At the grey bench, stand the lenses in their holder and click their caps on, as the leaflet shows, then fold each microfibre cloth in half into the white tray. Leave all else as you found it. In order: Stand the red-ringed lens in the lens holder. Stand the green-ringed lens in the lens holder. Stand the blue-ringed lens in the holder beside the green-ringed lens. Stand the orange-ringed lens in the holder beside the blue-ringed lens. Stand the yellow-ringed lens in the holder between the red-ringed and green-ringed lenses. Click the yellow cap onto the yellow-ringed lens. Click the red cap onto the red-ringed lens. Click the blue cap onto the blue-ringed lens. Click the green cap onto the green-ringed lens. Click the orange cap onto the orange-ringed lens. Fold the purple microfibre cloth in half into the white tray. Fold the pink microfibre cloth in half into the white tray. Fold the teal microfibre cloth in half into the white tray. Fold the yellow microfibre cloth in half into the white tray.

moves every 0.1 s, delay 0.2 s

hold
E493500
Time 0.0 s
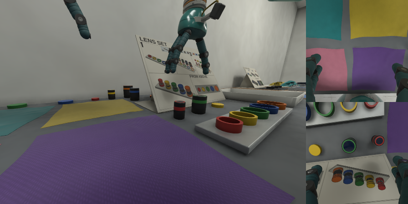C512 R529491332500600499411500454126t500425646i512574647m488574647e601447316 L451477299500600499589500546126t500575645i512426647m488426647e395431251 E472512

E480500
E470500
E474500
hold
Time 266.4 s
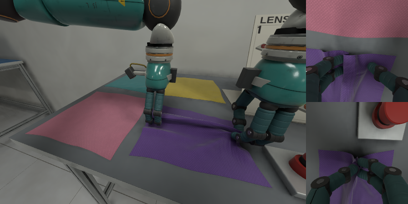C532 R549546291500600498479498402000t500493643i512509646m488507644e612488251 L505552313499600498527503596043t500529645i512469647m488469647e431485318 E520532

Lt500506501
Li500496500
L500501500
L500499500
L500495500500501500500t500504501i500499500
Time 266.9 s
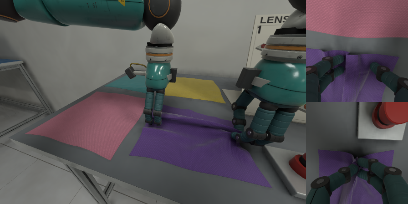C532 R549546291500600498479498402000t500493643i512509646m488507644e612488251 L505552313499600498527503596048t500533645i512467647m488469647e431485318 E520532

L500493500t500501501i500503500
L500492500500502500500t500497500
L500492500t500496500i500503500
L500493500500501500500t500496499
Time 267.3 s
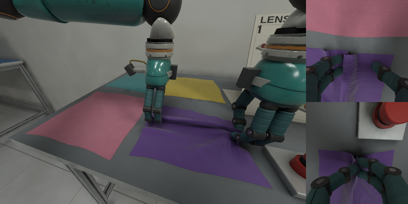C532 R549545291500600498479498402000t500493643i512509646m488507644e612488251 L505549313499600498528502596052t500536646i512466647m488469647e431484318 E520532

hold
L500499500
hold
hold
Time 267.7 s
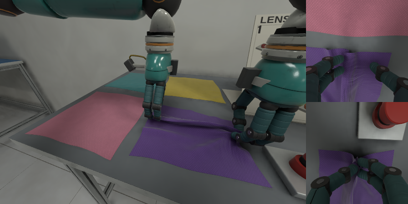C532 R549545291500600498479498402000t500493643i512509646m488507644e612488251 L505547313499600498529502596046t500532645i512468647m488469647e431482318 E520532

hold
L499500497t500496500i500505500m500504500
L499500493t500495500i500506500m500505500
L498501492m500505500
L498501492t500499500i500502500m500501500
L499500492t500494499i500505499m500505499
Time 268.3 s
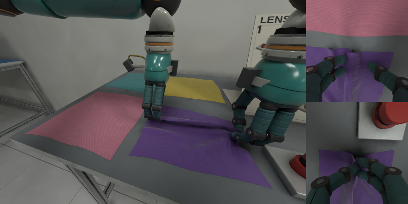C532 R549545291500600498479498402000t500493643i512509646m488507644e612488251 L505547311499600498529502596039t500528645i512473647m488472647e431482318 E520532

L499500492t500498500i500502500m500502500
L499500492t500495499i500505499m500505499
L498500493t500501500i500499500m500500501
L498501492i500499500
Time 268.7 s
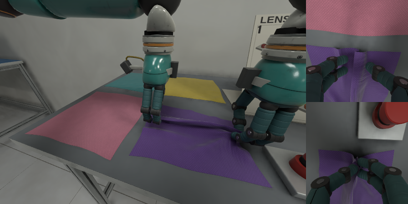C532 R549545291500600498479498402000t500493643i512509646m488507644e612488251 L504547307499600498529502596032t500524645i512476647m488476646e431483318 E520532

L499501493t500502501
L500500496
hold
Lm500500499
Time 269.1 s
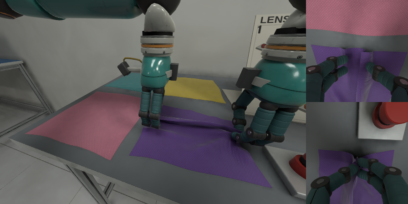C532 R549545291500600498479498402000t500493643i512509646m488507644e612488251 L504547304499600498529502596033t500525645i512476646m488475647e430483318 E520532

hold
L500501500
L500503500
L500506500
L500507500
L500506500
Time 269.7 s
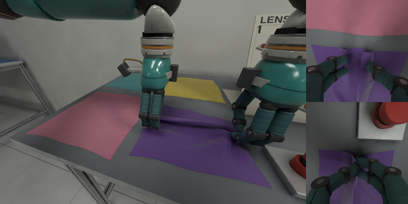C532 R549545291500600498479498402000t500493643i512509646m488507644e612488251 L504548304499600498529503596033t500526646i512476646m488476646e430484318 E520532

L500505500
L500504500
L500504500
L500503500
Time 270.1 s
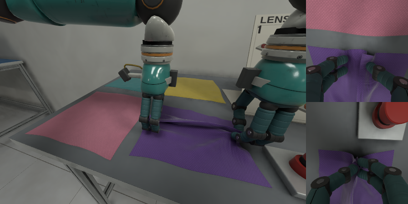C532 R549545291500600498479498402000t500493643i512509646m488507644e612488251 L504551304499600498529502596033t500526646i512476646m488475646e430485318 E520532

L500503500
L500503500
hold
R500500500
hold
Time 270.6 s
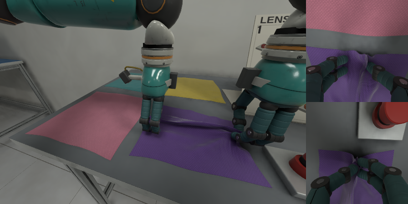C532 R549546291500600498479498402000t500493643i512509646m488507644e612488251 L504552304500600498529502596032t500525645i512476646m488475646e430486318 E520532

hold
Lt500495500i500505500m500504500
hold
Lm500504500
L499503499t500501500i500505500m500504500
Lt500501500i500505500m500504500
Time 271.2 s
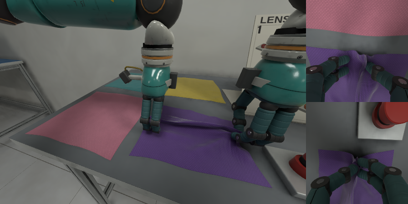C532 R549546291500600498479498402000t500493643i512509646m488507644e612488251 L504552305500600498529502596028t500524646i512479647m488478646e430486318 E520532

Li500505500m500504500
Li500505500m500504500
Li500506500m500504500
Lm500504501
Li500501499m500504500
